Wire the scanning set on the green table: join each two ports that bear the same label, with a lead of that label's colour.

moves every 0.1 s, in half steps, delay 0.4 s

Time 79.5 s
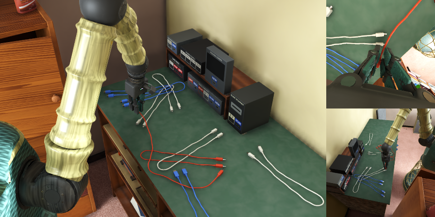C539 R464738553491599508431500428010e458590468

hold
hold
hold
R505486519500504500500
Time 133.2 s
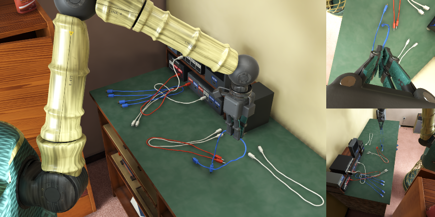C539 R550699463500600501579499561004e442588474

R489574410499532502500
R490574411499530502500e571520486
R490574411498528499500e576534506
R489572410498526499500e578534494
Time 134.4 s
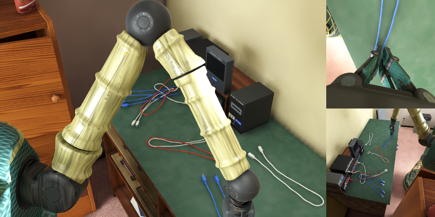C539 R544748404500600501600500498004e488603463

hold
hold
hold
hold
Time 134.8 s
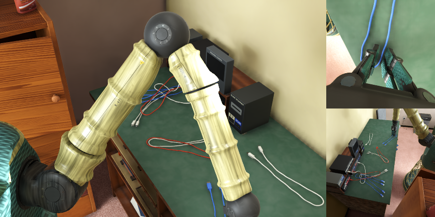C539 R543755394500600500600500496022e497608460

R497474503500496500511
R498450509500494500538
R496450536498490499500
R493464567497484500540
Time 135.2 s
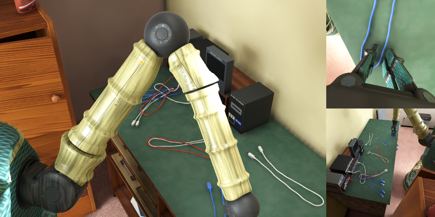C539 R543755394500600500600500496022e497608460

R495478594497478500540
R496488614497474500540e436494571
R494490620497470500540e431498573
R493490621496466499500e429498566
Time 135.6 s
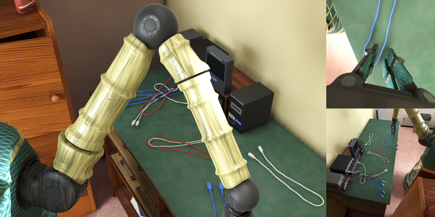C539 R543747400501600499600499502022e490605465

R493490621497464497500e430496556
R494490620498464499500e432498550
R496490621498464499500
R496492621497464497500
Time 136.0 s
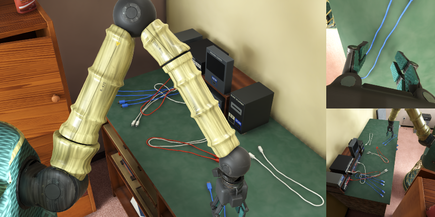C539 R542744429501600495596500527066e472604485

R494490620497464497500
R494490623500464497500
R497492622500466497500e445510535
R497494620500470497500e448518540
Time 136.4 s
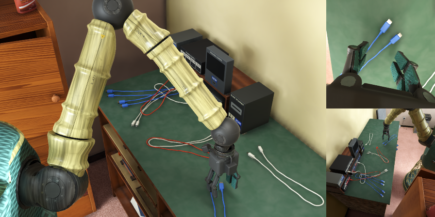C539 R541742456504600493585500552066e456605497

R495504615500476497500e461518535
R496512606500480497500e473520529
R497516578501486498500e486518523
R498514553503492500500
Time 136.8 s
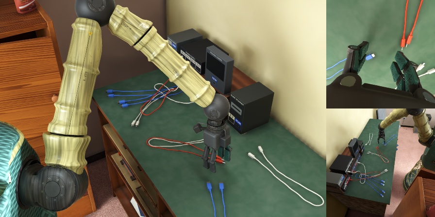C539 R540741479507599492571500570066e446607503

R500508526
hold
R500498500500500500500
hold
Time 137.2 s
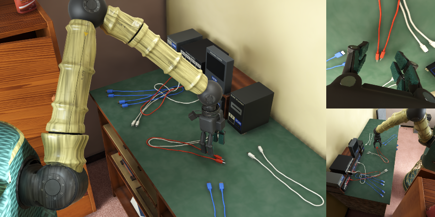C539 R539744500510599492561501579066e439612511

R500500497500500503470
R497502485496504517500
R497506472491510536500
R497510469489510548500
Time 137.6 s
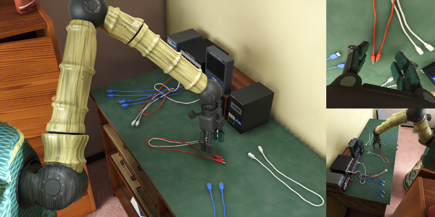C539 R539744502510599492560500580066e438612512

R497510469489508551500
R496512473491506539500
R496520483494504526500
R495520493
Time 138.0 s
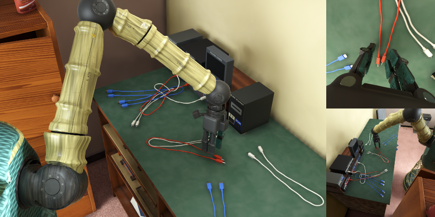C539 R538745498491599488562515577036e445615513

R500514500
R505508507500500500500
R511504515
R516504516
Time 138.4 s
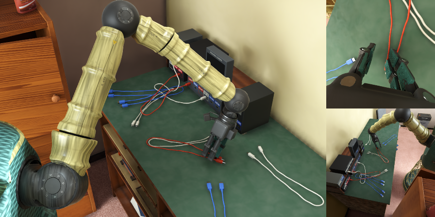C539 R537749494465592483559535573036e463621512

R516504516
R514502517
R514500517
R509492510e501506506
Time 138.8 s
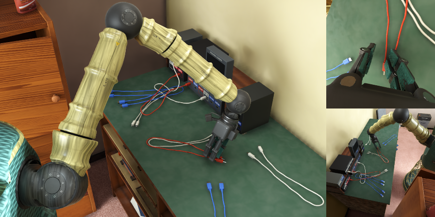C539 R539750496465592483559535573036e465623513

R502484504501500496513
R496474507506496477500
R496466515510490459522
R496474517512486451500
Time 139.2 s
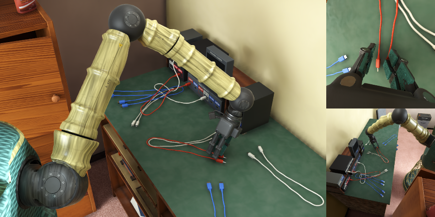C539 R543751499465592483559536573035e467625513

R497492516511486452506
R500504510508490465500
R499504507505492478500
R499500504503496490500
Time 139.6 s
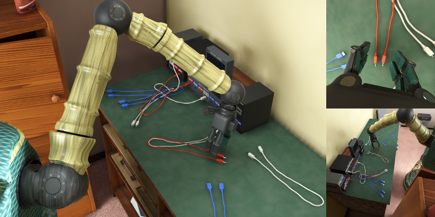C539 R542745501486598487561519577061e456619514

hold
hold
R500502500500500500500
R498502499500500500460
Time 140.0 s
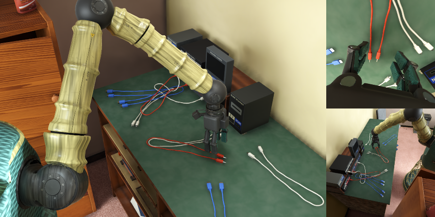C539 R542745504509599493557501582066e443613512

R494516501500498500460e503508505
R492532501500496500460e509510508
R494538501500496500464
R496534499
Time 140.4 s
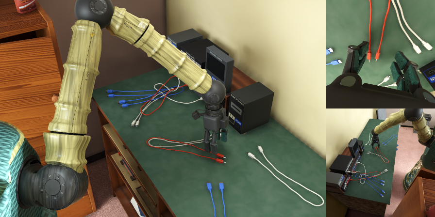C539 R542746504510599493557500582066e443613511

R497526500
R499516502
R500508500
R498504499501500498492
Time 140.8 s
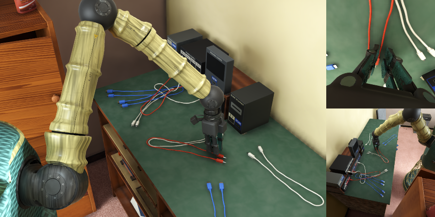C539 R541752504510599493555500583017e445614512

R500504500500500500484
hold
hold
hold
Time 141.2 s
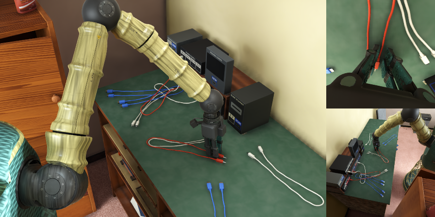C539 R541755504510599494555500584014e448615513

hold
R498478506500498500500
R493450515500496500500
R486420530500488500500
R477404546498480499500e425472487
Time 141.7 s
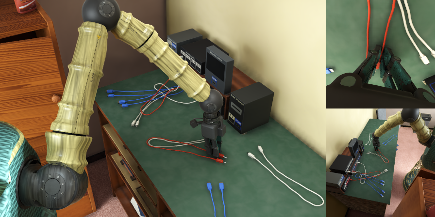C539 R541755504510599493555500584010e448615513

R469414568498474499500e421480492
R464436587500470500500e433488496
R459454599500468500500
R456464604500466500500
